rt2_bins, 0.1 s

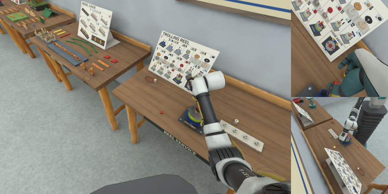R 538 -409 966, 0 0 -100, 87 -50 0, 27, tips 23 17 124, 15 75 125, 6 43 74, -10 40 66, -22 39 59. Base. Camera 69 -16 1554, 64 -11 -76, -18 -98 0

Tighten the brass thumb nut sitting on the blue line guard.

0 125 126 128 128 128 128 205 128 128 128 128 128 128 128 128 128 128 128 128 128 128 128 128 128 128
